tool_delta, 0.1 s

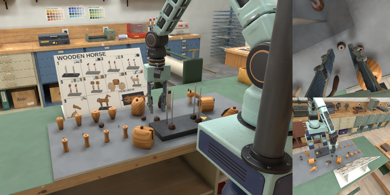R 38 407 923, 0 100 -1, -97 0 -24, 39. Base. Camera 479, -1 37 93, 100 2 0

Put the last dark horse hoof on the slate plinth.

R499500503500499500500 B500500500
